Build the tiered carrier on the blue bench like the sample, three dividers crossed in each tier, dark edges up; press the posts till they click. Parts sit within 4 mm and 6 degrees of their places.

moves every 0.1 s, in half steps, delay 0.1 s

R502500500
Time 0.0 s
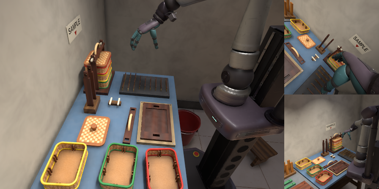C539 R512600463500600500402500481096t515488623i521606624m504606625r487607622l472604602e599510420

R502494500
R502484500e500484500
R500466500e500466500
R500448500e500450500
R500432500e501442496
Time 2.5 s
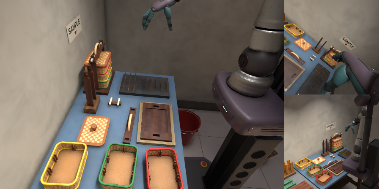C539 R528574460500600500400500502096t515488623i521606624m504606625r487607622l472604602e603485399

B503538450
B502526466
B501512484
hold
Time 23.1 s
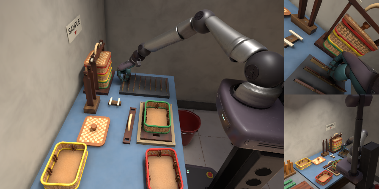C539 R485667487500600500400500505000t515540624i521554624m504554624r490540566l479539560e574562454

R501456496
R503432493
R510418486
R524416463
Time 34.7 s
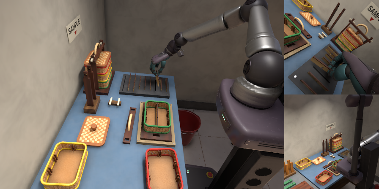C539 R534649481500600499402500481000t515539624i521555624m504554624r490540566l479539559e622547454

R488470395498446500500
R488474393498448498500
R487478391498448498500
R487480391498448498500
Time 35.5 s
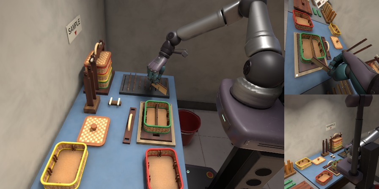C539 R529641448502600498428500431000t515539624i521555624m504554624r490540566l479539559e618542453

R487480391500448498500
R489482390498446498500
R489482390498446498500
R489484390500448498500
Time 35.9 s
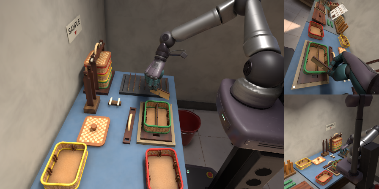C539 R527638431503600499451500413000t515539624i521555624m504554624r490540566l479539559e612541454

R487490391500448498500
R488500393500448498500
R488512395498448498500
R491532412498452498500
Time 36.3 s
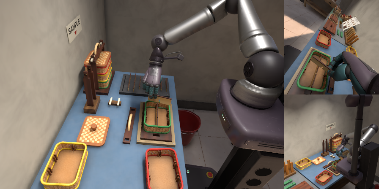C539 R525637414504600500477501403000t515539624i521555624m504554624r490540566l479539559e601540454

R495550434500458500500e426544505
R499554460500470500500
R501546480
R503528491
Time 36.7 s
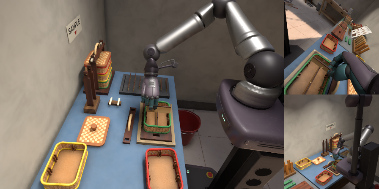C539 R524644404505600500499500400000t515539624i521555624m504554624r490540566l479539559e589545454

hold
hold
hold
hold
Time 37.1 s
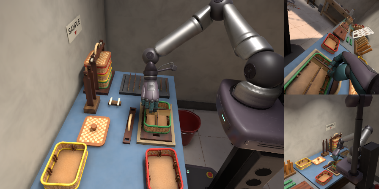C539 R524647403505600500501500400000t515539624i521555624m504554624r490540566l479539559e587548455

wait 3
R501508496505500503500
R503518495508500509500
R503534495
R503544495
R504554497
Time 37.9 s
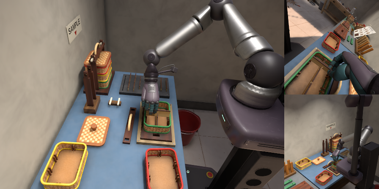C539 R524649403502600503500503400000t515539624i521555624m504554624r490540566l479539559e587548455

R502558498
R502552498
R502542498
R502526498
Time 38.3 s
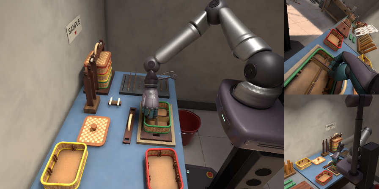C539 R524658403501600503500503400000t515539624i521555624m504554624r490540566l479539559e584553456

hold
R502504500
hold
hold
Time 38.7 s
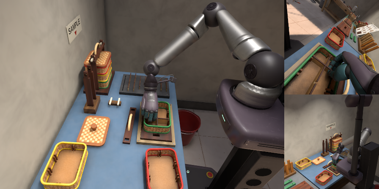C539 R524661403501600503500503400000t515539624i521555624m504554623r490540566l479539559e583555456

Rt500502499i500498499m500498499
Rt500499500i500499500m500500501
Rt500498500i500502500m500502500
Rt500497500i500504500m500504500
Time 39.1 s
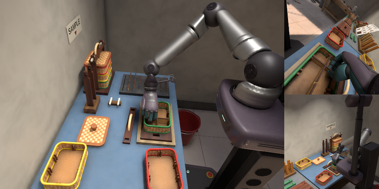C539 R524662403501600503500503400001t515538624i521555624m504554624r490540566l479539559e583555456

hold
Rt500497500m500501500
Ri501501501m501502501
Rt500498500i502501501m502502501
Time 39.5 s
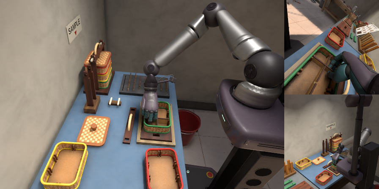C539 R524662403501600503500503400008t515534624i521559624m504557624r490540566l479539559e583555456

Ri502501501m502503501
Ri501501500
hold
hold
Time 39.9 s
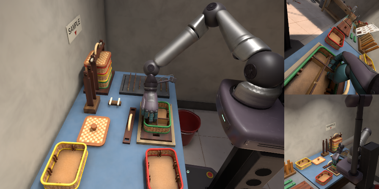C539 R524662403501600503500503400012t515533624i523560625m506560625r490540566l479539559e583555456

hold
R502474500
R502450502502502500500
R504428511502514500500e542450499
R508422525500526500500e560446498
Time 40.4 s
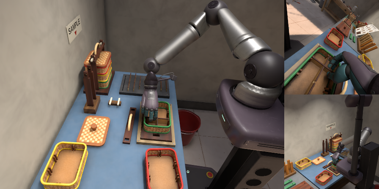C539 R524657403501600504500504400012t515533624i523560625m506560625r490540566l479539559e584553456

R512434549500538500500e579454501
R518450572498544500500e587462499
R521472588498548500500e589476501
R523484596498550500500e587486499
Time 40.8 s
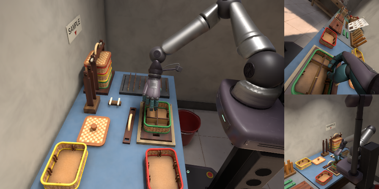C539 R526648411502600503480504402012t515533624i523560625m506560625r490540566l479539559e595545455

R523496599500550502500e581494498
R521502600500552502500e577500497
R523506599500550502500
R523510599500552500500
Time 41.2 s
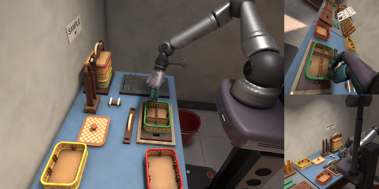C539 R529647427502600502454503411012t515533624i523560625m506560625r490540566l479539559e608544455

R524510601500550500500
R523510599500550500500
R521510600500550502500
R523510599500550502500
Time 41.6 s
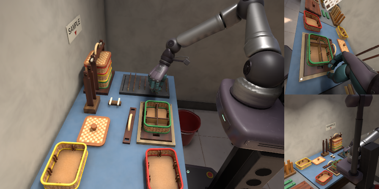C539 R533648443502600501432502427012t515533624i523560625m506560625r490540566l479539559e617544454

R523510599500552502500
R523510599500552500500
R521510598500552500500
R523510599500550500500
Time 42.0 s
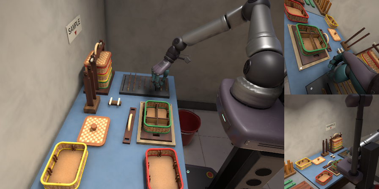C539 R537650460502600500412502452012t515533624i523560625m506560625r490540566l479539559e625546453

R521510600502550502500
R523510599502550502500
R523516598502550502500
R522522594500550500500
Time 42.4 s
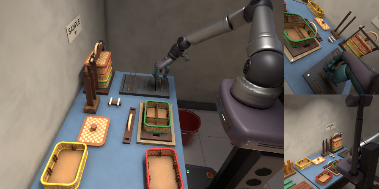C539 R540652474501600500403501474012t515533624i523560625m506560625r490540566l479539559e627547453

R519534586500550500500
R515546573500546500500
R510554547502534502500
R506558523
